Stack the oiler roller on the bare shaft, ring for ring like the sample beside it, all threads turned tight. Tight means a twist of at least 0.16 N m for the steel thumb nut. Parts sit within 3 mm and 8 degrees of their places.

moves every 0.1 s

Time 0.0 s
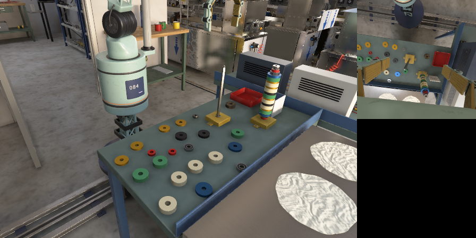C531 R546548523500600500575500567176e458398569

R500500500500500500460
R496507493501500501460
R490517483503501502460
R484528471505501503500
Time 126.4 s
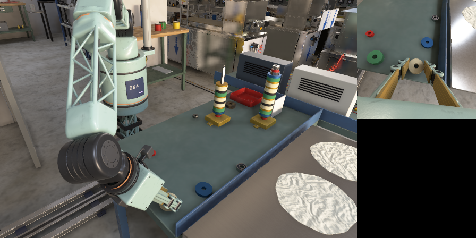C531 R492639369540581542572500431053e442510435

R517467538
R521470546501498501500
R521470547
R521471547502498500500
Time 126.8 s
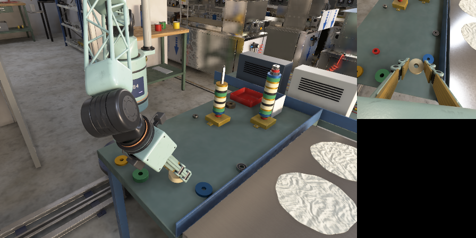C531 R499626386539583540573499431053e447486445

R521472548502497500500
R521471548
R522472548
R521471547502498501500
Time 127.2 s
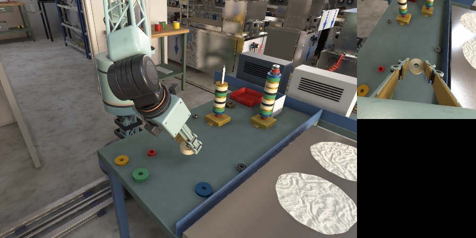C531 R508615406539583541574499433053e453467457

R521472547
R521472547502498500500
R522472548
R521471547502498500500
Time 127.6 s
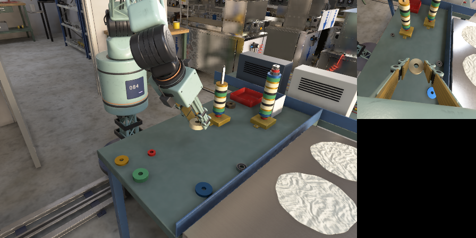C531 R516604425538583542575499434053e458451470

R521471548502497500500
R521472547
R522472547
R522472547502498500500
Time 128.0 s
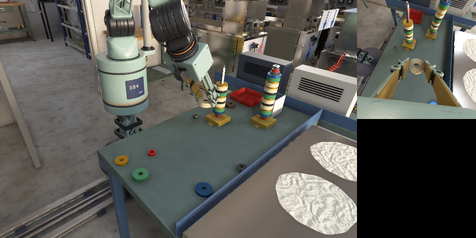C531 R525592445537583542576499435053e462438485

R522472548
R522472548
R522471547502498499500
R521471547
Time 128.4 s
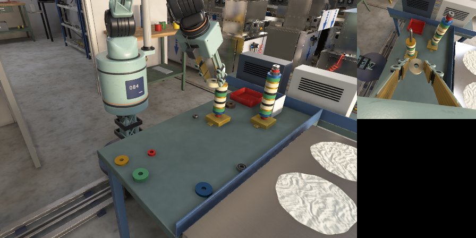C531 R533581464536583543577499436053e465426501

R522472547
R521475547
R521479544502498500500
R518488539
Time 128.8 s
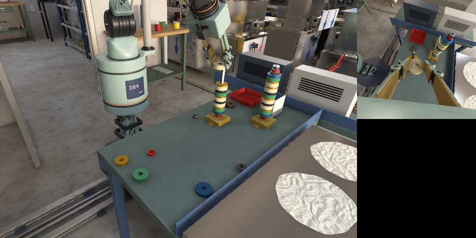C531 R542570483535583543578500437053e466417517

R516496534
R513504528
R511507522
R507506514501500499500
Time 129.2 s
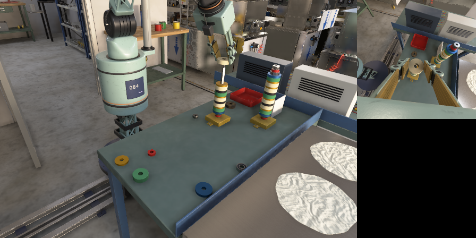C531 R547571496535582545579500438053e469415522

R504502506
hold
hold
hold
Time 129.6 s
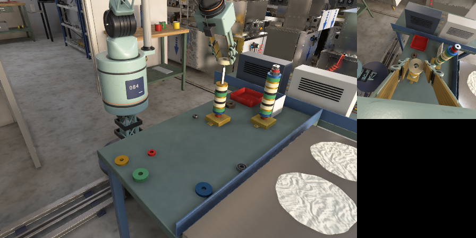C531 R548571497535582545579500438053e469415523

R500506500
R501513501
R501516501
R500516501
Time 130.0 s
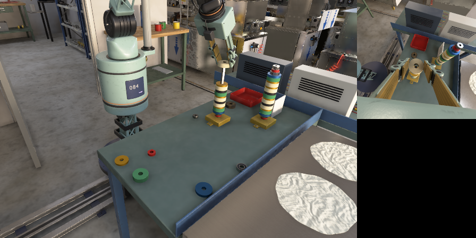C531 R548575498535582546579501438053e471417520

R500518500
R500522500
R500530500
R500535500
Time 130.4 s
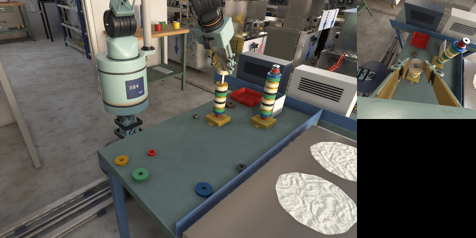C531 R548584498535582546579500438053e475421515

R500532500
R500524500
R499513500
R500506500499500500516
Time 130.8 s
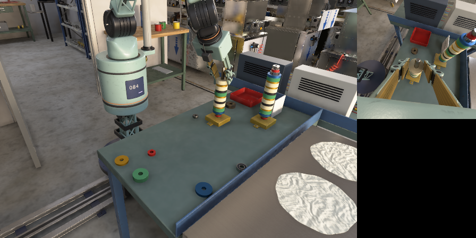C531 R548595497536582545578500438053e479426510

hold
hold
hold
hold
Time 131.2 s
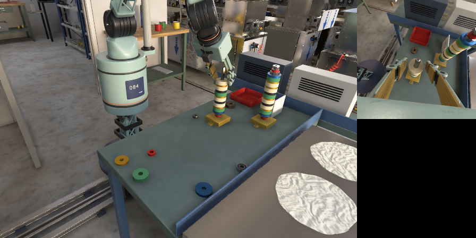C531 R548595497536582545579500438069e479426510

hold
hold
R491496489
R481493477
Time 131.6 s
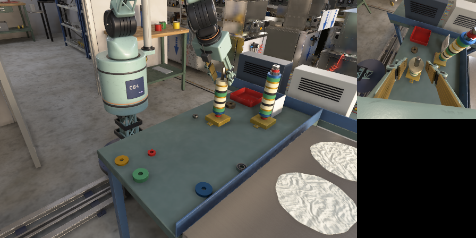C531 R546594495536582545579500438069e478426510

R470494467
R465501464501499500500
R460510465501498501500
R458517467500498501500
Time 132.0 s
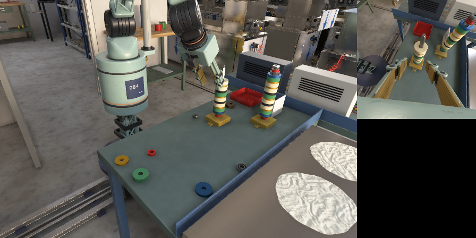C531 R531595481535581546579500439069e470428501

R458520470499498501500
R457521470499497501500
R457520470
R457521470500498501500
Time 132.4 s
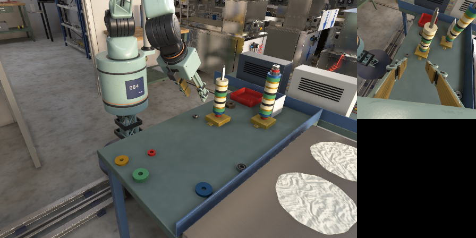C531 R514603468535581547581499441069e462434489

R457521470499497501500
R458521470499497502500
R458521470499497502500
R458521470
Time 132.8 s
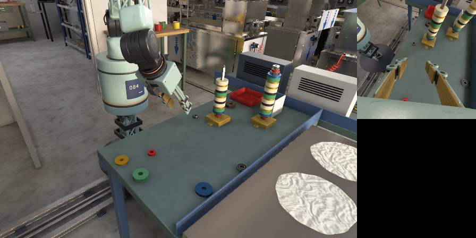C531 R497612456533581548583499444069e452442477

R457521469499498502500
R457520470499497502500
R457521469499497501500
R458521470499497501500
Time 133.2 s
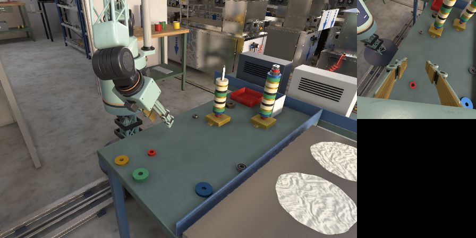C531 R479620444532581550585499447069e442451466

R458521470
R458521470499498502500
R457521469499497502500
R458521469
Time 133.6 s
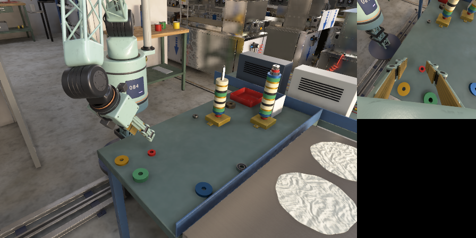C531 R461628431530581551586500450069e432461457

R459520470498498501500
R461519473498498501500
R469516478499498501500
R478512484499498501500
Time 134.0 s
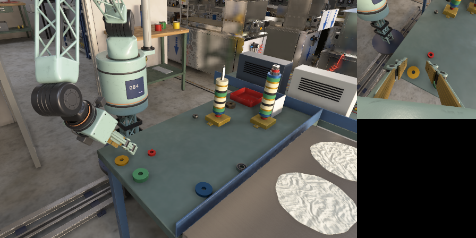C531 R447635421529581551587500452069e422471450

R489507491
R496503496
hold
R500500500
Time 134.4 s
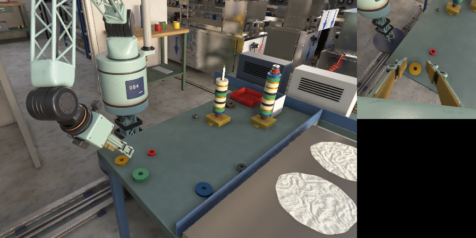C531 R445636420528582551588500452069e420473448

hold
hold
hold
R500510500
R500519500
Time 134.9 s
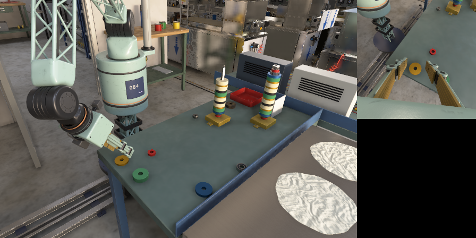C531 R445637420527582550588500452069e421474448

R500523499
R499518499
R499510499
R500505500
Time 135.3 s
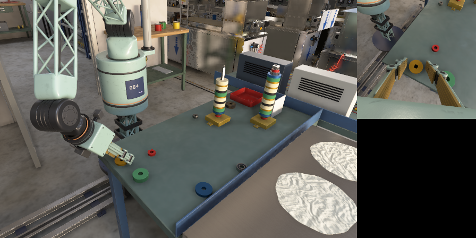C531 R445644419528581551588500453069e420480445

hold
hold
hold
R500500500500500500474
